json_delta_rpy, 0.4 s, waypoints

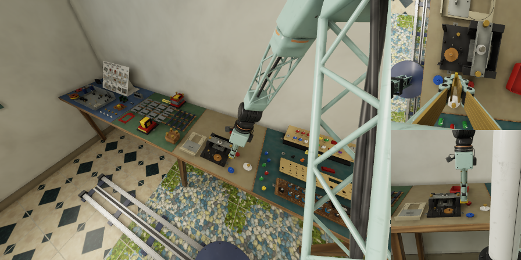R 573 263 82, 1 2 -100, 100 0 1, 6. Camera 50 247 782, 61 33 -72, 48 -88 0

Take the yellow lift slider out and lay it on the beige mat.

{"arm": {"position": {"x": -3.0, "y": -26.8, "z": -43.1}, "rotation": {"roll": -1.0, "pitch": 0.2, "yaw": -0.1}, "grip": 0.00}}
